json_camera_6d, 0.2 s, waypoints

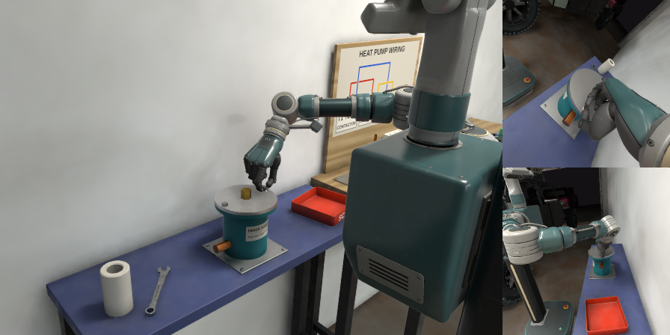R 35 58 1127, -5 94 34, -55 25 -80, 2, tips 18 34 105, 18 58 108, 7 45 63, -10 43 56, -22 42 51. Camera 1407, 2 -93 -38
{"arm": {"position": [0.035, 0.058, 1.127], "rotation": [0.836, 0.226, -0.500, -0.546, 0.255, -0.798], "gripper": 0.002, "thumb": [0.018, 0.034, 0.105], "index": [0.018, 0.058, 0.108], "middle": [0.007, 0.045, 0.063], "ring": [-0.010, 0.043, 0.056], "little": [-0.022, 0.042, 0.051]}}

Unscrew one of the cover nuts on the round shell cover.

{"arm": {"position": [0.035, 0.060, 1.126], "rotation": [0.998, 0.044, -0.043, -0.055, 0.325, -0.944], "gripper": 0.000, "thumb": [0.018, 0.036, 0.105], "index": [0.019, 0.053, 0.106], "middle": [0.007, 0.045, 0.063], "ring": [-0.010, 0.044, 0.055], "little": [-0.021, 0.042, 0.051]}}
